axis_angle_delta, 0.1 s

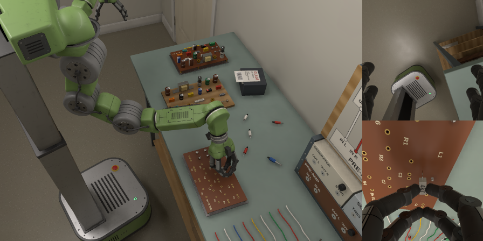R 378 -557 80, -2 -38 -92, 100 -6 0, 5, tips 18 -10 147, 18 12 147, -18 6 146, -18 -6 146. L 441 447 191, 0 0 -100, 80 -60 0, 126, tips 18 74 147, 18 -74 147, -18 -74 147, -18 74 147. Base. Camera -103 -962 1124, 36 52 -77, 82 -58 -1

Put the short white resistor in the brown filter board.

right position: -2.4 -3.9 -0.8; rotation: -0.04 0.04 -1.00 9.6; gripper: 0.0; thumb: 0.0 0.7 -0.4; index: 0.0 -1.1 -0.4; middle: 0.0 -0.7 -0.3; ring: 0.0 0.7 -0.4
left position: 0.0 0.0 0.0
base: 0.0 0.0 0.0
